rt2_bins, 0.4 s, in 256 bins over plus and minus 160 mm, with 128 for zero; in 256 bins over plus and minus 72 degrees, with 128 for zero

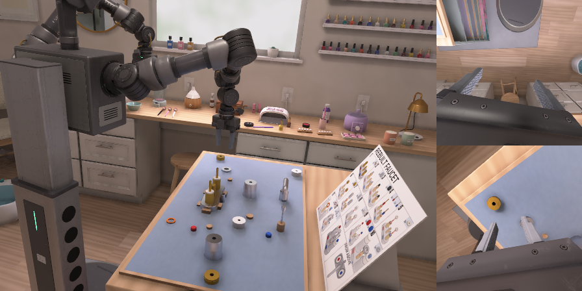R 383 -483 100, -1 -1 -100, -10 -99 1, 50. L 456 -21 299, 0 0 -100, 0 100 0, 110. Base. Camera -862 -1024 619, 85 39 -36, 44 -90 6

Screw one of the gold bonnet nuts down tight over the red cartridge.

0 152 148 95 128 128 119 139 128 128 128 128 128 128 0 128 128 128
